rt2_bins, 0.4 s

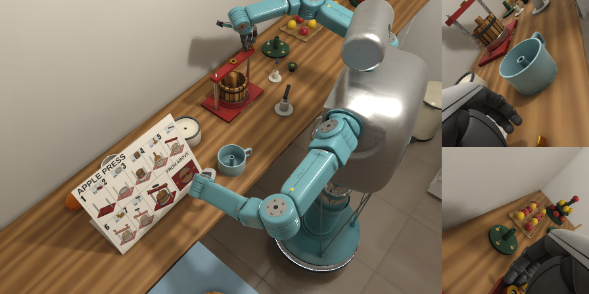R 559 -186 236, 0 0 -100, -7 -100 0, 19, tips 8 28 124, 21 60 124, 6 66 126. L 397 415 61, 0 0 -100, -46 89 0, 50, tips 15 -14 125, 21 -79 126, 4 -79 126. Base. Camera 17 974 1221, 31 -52 -80, -87 -49 -2

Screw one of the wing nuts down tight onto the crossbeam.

0 128 128 128 128 128 128 243 128 128 128 128 128 128 128 128 128 128 128 126 128 128 128 126 128 126 128 128 130 128 128 129 128 128 128 128
